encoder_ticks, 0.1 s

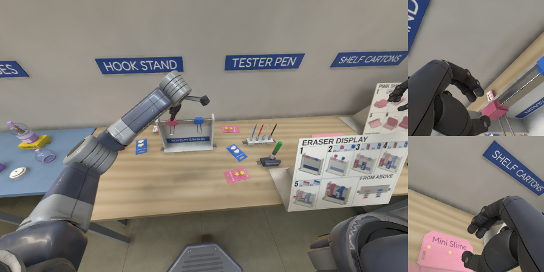R joints 87 101 -64 50 98 -71 -19, 452 -682 353, 18 -5 -98, 94 -28 19, 27, tips 16 26 124, 23 67 126, 7 67 125, -10 40 66, -21 39 59. L joints 11 79 -61 80 25 -102 40, 611 90 233, 10 32 -94, -99 0 -10, 29, tips 15 -25 124, 24 -68 125, 7 -68 125, -10 -40 65, -21 -39 59. Torso joints 552. Base. Camera 114 -9 595, 70 -6 -71, -8 -100 0
3043,3193,1318,2616,3161,1239,1827,27,16,26,124,23,67,126,7,67,125,-10,40,66,-21,39,59,2178,2945,1358,2956,2334,888,2499,29,15,-25,124,24,-68,125,7,-68,125,-10,-40,65,-21,-39,59,552,0,0,2048

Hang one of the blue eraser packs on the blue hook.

3043,3194,1318,2616,3161,1239,1827,26,16,25,124,23,67,126,7,68,125,-10,40,65,-22,39,59,2172,2965,1367,2950,2346,876,2493,29,15,-25,124,24,-69,125,7,-68,125,-10,-40,66,-21,-39,60,552,0,0,2048
